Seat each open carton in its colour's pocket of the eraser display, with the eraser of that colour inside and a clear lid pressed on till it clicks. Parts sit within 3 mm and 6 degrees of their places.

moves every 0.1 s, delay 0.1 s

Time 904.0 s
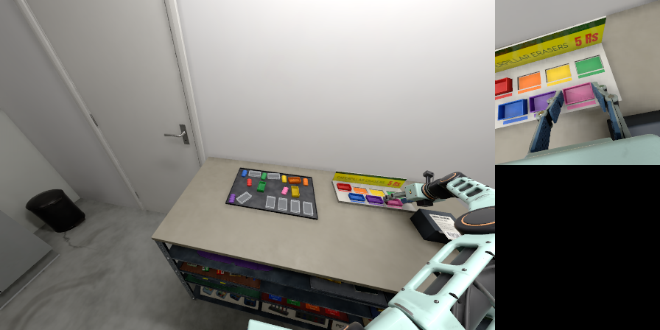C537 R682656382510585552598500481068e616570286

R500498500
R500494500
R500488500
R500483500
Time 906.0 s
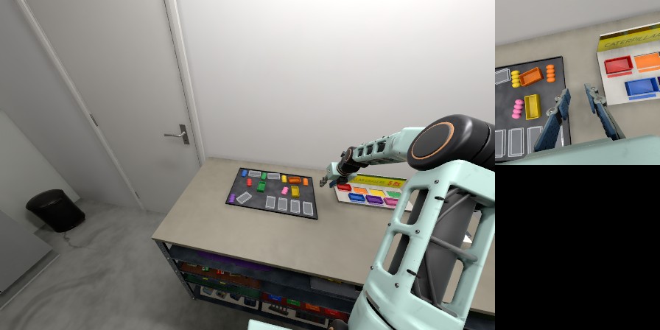C537 R594646401504590544600500490037e575532300

R432500515498498501500
R431500515497498501500
R431500515497498500500
R431500515498498500500
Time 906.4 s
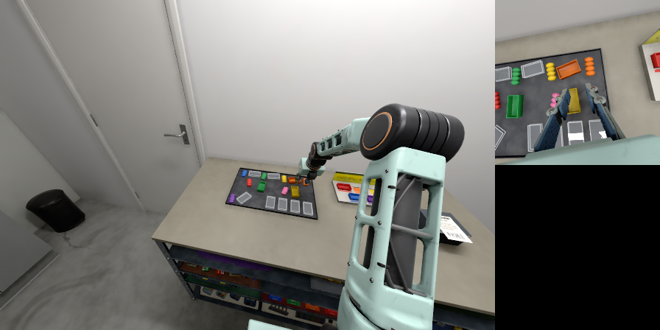C537 R564646408503591541600500493037e558531307

R432500515498498500500
R432500515498498500500
R431500515498498500500e467511514
R431501515498498501500
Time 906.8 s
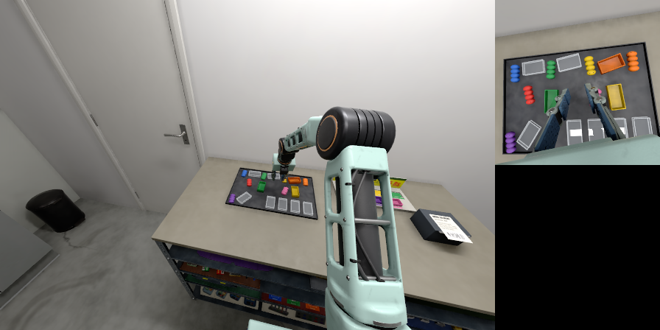C537 R535646414502593538600500496037e542534313

R435504514498498501500
R437507513498498500500
R449509511
R465510508499499500500
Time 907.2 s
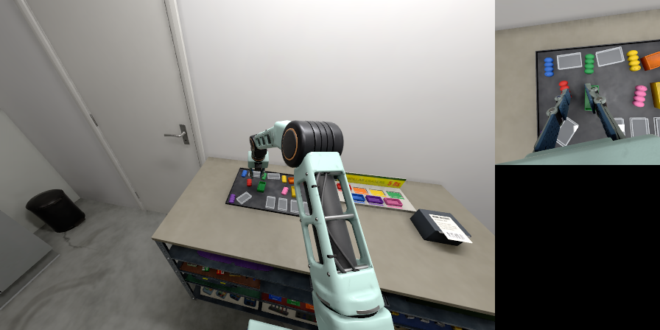C537 R509648420501594535600499498037e529543319

R479509505
R491508503
R497505501
R500502500
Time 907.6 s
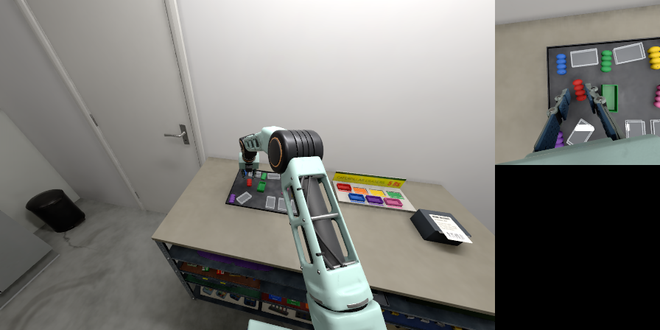C537 R503652421501594534600499499037e525547321

hold
hold
hold
R501508501
R502515501500500501500
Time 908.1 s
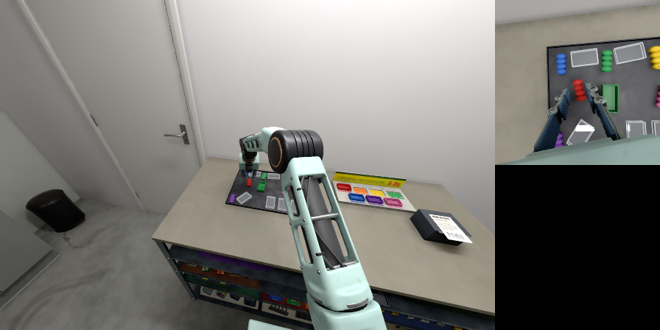C537 R503652422501594534600500499037e525548322

R503518501
R501514501
R500510500
R500505500500500500485
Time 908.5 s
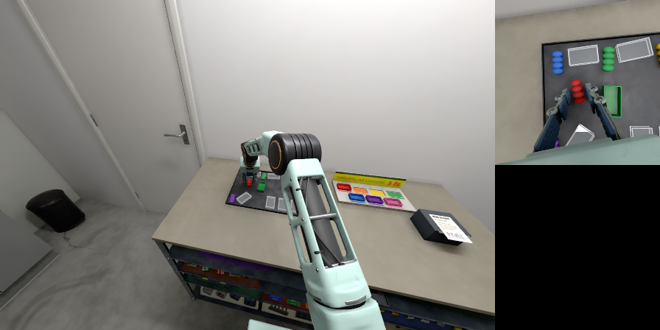C537 R504658422500594534600501499037e525550323

R500502500
hold
hold
hold
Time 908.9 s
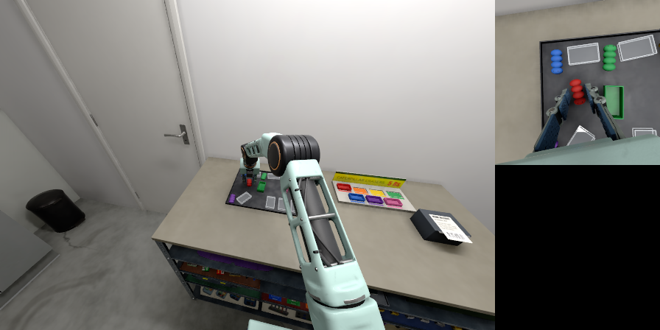C537 R504660422500594534600501499037e525551324

hold
hold
hold
R500499500
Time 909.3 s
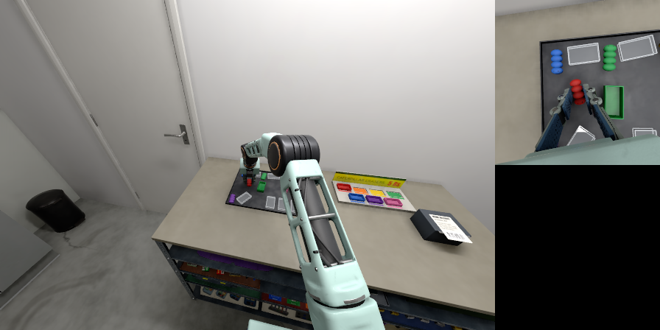C537 R504660422500594534600501499026e525551324

R500497500
R500495500
R500492500500499500500
R500489500500497500500
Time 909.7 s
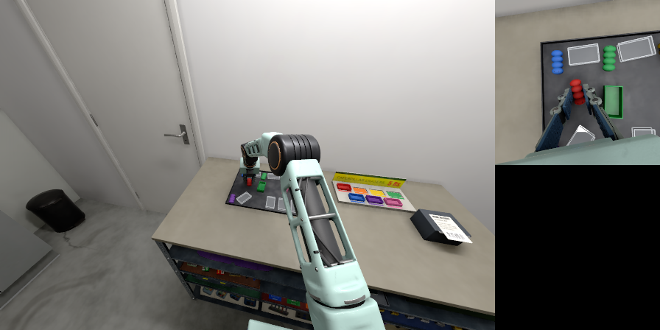C537 R504658422500594534600501499026e526550323

R500488499500492500500
R501489499500486500500
R502491500500477500500
R501493500500470500500
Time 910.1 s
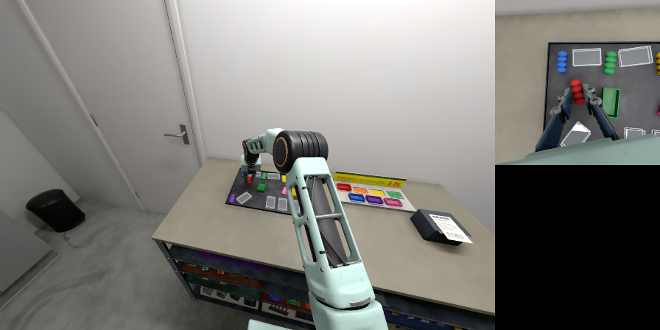C537 R504653422495594534599500515026e532548323

R501496500500465500500
R501499499500462500500
R501501499500461500500
R501501499500460500500
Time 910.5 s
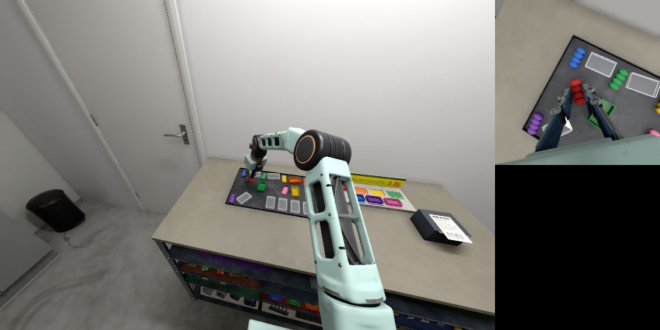C537 R504652421479594526578500563026e546554326

R501502499500462501500
R501504499501465501500
R501507499501471500500
R501509499500480500500
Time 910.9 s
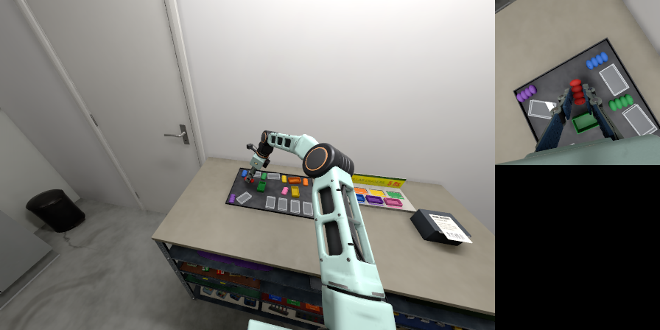C537 R504653421467594512534500594026e550567331

R500510499500488500500
R499510500500495500500
R499508500
R500506500501500499500
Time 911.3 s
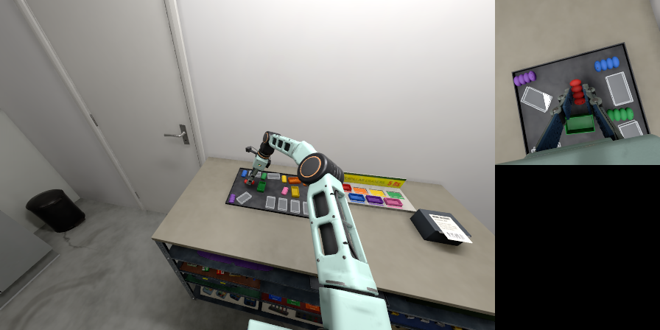C537 R504657420466594506519501598026e549573333

R500505500
R500504500
R500503500
hold
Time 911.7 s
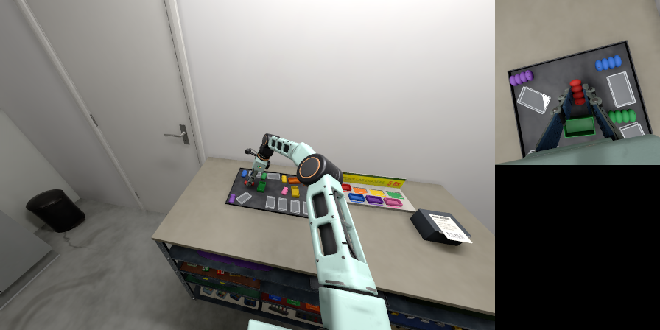C537 R504659420466594507519500598026e549573333

hold
hold
R500500500500500500511
hold
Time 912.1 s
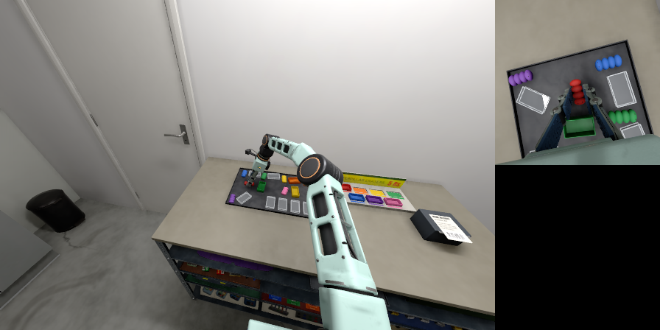C537 R504660420466594507519500598029e549573333

hold
hold
R500499500
R500495500
R500489500
